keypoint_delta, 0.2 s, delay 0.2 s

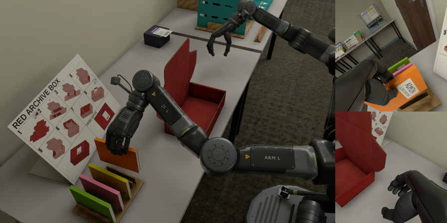R 212 698 1103, -4 91 -42, -100 0 10, 40, tips 15 20 124, 21 74 125, 4 74 125, -13 75 122, -28 77 110. L -184 685 559, -21 96 -15, 46 24 86, 7, tips 16 -38 124, 21 -61 125, 4 -59 125, -12 -58 121, -28 -59 109. Base. Camera 1647, -2 69 72, 100 3 0

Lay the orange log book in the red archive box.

R500501499504499500495499501t500500500i500500500m500500499r500499500l500500500 L555484483520500546526513557t500483493i499507497m500507498r500501500l500500500 B500500500
